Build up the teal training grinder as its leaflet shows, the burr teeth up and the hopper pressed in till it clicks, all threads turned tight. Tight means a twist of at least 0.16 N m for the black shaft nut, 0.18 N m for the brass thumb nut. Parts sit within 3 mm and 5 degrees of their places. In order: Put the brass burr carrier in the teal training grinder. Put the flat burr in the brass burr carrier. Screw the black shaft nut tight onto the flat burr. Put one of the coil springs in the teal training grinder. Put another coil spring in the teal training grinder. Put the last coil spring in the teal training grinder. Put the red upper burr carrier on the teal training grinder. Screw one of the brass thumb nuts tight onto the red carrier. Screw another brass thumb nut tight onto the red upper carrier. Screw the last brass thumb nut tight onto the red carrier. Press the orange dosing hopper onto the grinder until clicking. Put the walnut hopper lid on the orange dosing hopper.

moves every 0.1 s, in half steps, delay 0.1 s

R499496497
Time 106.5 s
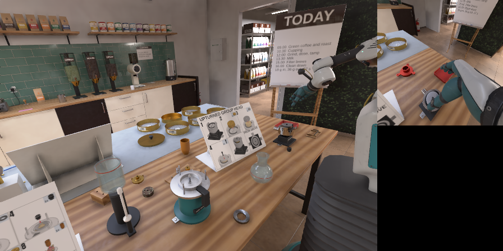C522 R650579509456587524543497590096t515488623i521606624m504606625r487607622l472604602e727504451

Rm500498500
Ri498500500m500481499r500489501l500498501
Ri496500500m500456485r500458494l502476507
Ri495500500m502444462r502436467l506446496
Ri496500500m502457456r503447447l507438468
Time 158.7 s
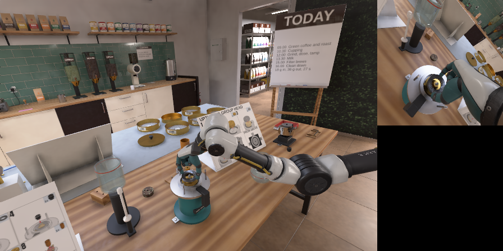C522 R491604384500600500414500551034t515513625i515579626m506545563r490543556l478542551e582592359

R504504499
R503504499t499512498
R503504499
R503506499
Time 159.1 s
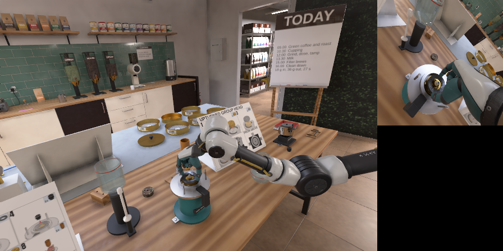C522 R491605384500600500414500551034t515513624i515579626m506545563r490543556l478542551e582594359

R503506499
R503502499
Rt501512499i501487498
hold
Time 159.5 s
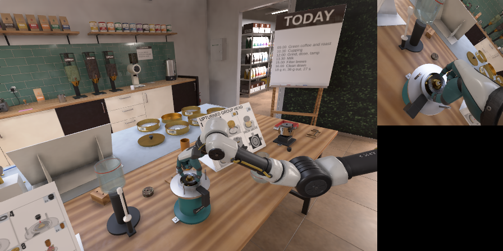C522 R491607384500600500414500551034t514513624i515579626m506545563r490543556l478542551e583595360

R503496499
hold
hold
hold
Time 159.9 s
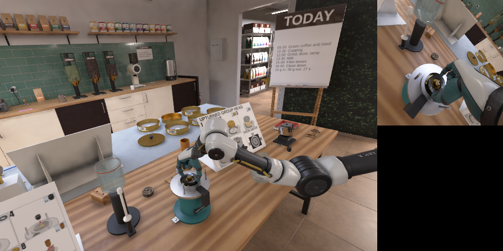C522 R491607384500600500414500551034t514512624i515578625m506545563r490543556l478542551e583594360

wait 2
R503496497
hold
R501494496
hold
Rt502513499
hold
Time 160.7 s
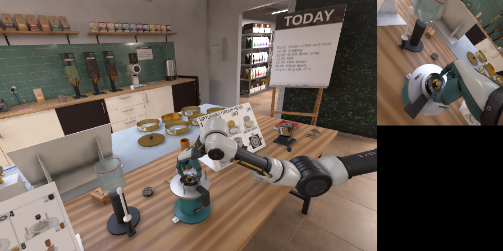C522 R490607384500600500414500551035t514512624i515578625m506545563r490543556l478542551e582594359

hold
R504496499t500506500i501494500
Rt499500500i501500500
Rt499498500i500502500
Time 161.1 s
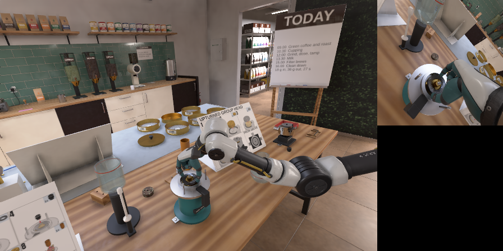C522 R490607384500600500414500551036t515511624i515579626m506545563r490543556l478542551e583594359

Rt499496500i499504500
Rt500495500i500506500m500499503r500499502l500499501
Rt500497500m500499507r500497503l501497503
Rt501500500i500506500m500499509r500498506l501498505
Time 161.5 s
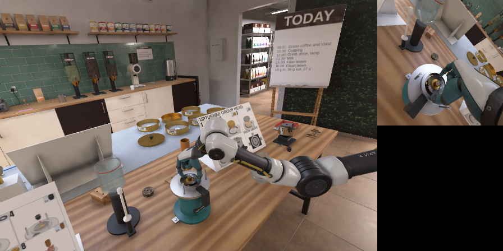C522 R491607384500600500414500551042t514507624i515584626m506544565r490542557l478541552e583594359

Ri500502500m500499507r500499504l500499503
Rm500500505r500500503l500500502
Rr500500502l500500502
R503484497r500500502
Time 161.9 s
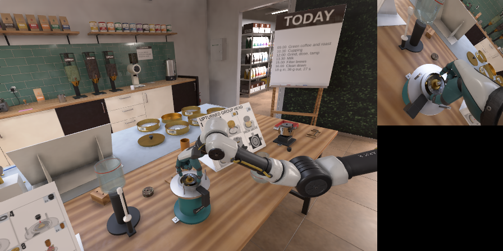C522 R491607384500600500414500551042t515508624i515586626m506543573r490541562l478539556e583594359

R503462497m500500501r500500502
R506438496r500500502l500500502
R511428493500502500500i500499500r500500502
R524446487r500500502
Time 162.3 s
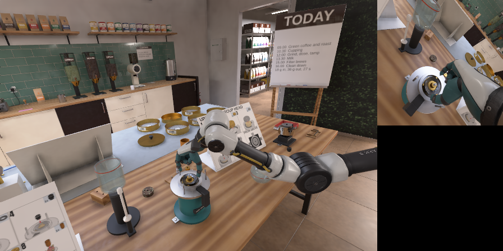C522 R491597383500600500414500552042t515508624i515586626m506543574r490541564l478539558e581588359

R541484481502504501500l501500501
R543510482504504501500
hold
R508498496
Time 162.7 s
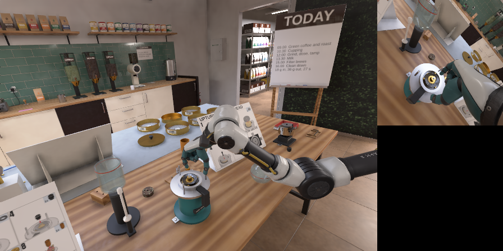C522 R497596381499600501416498554041t515508624i515585626m506543574r490541566l479539559e582594357

hold
hold
Rt500499500i500501500m500500501
Rt500495501i502506501m499501512
Rt500488501i505511501m498513534
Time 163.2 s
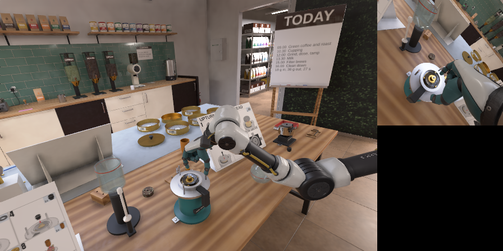C522 R497596380499600501416498554042t515508624i515586626m506543575r490541566l479539559e583595357

Rt500483499i506517499m499544547
Rt500485498i506512499m501558538
Ri505509498m502545518
Ri503504499m501524502
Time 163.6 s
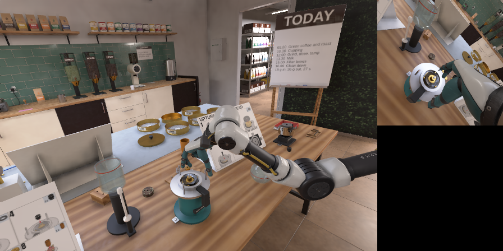C522 R497596380499600501416498554096t515489623i522603625m506596626r490541566l479539559e583595357

Rm500511499
hold
Rm500504500 B498499497
B490496488
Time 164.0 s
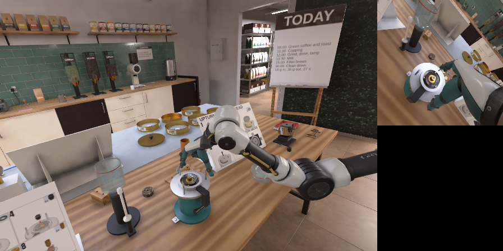C522 R497596381499600501416498554096t515488623i524606624m506606625r490541566l479539559e583595357

B480492476
R511492504 B469489463
B459486451
B450483441
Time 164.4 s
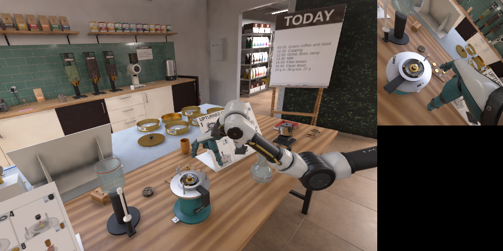C522 R516596405499600502422498562096t515488623i524606624m506607625r490541566l479539559e599595374

B445481434
B441481430
B441481429
B441481430
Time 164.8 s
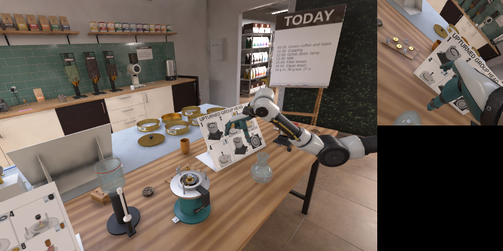C522 R554596443499600501433499575096t515488623i524606624m506607625r490541566l479539559e625595394

B444481433
B449483439
B457485448
R498498495500500500500 B466488459
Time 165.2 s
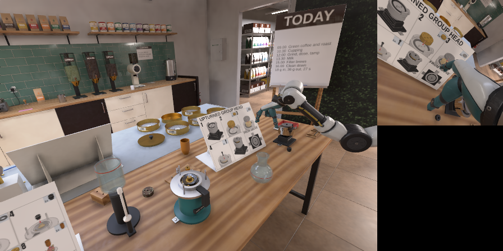C522 R607596477500600501450499587096t515488623i524606624m506607625r490541566l479539559e671595417

B477492472
B488496485
R494500498
hold
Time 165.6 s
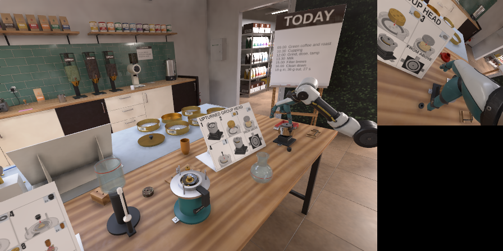C522 R622596484499600501455498589096t515488623i524606624m506607625r490541566l479539559e682595421

hold
hold
hold
hold
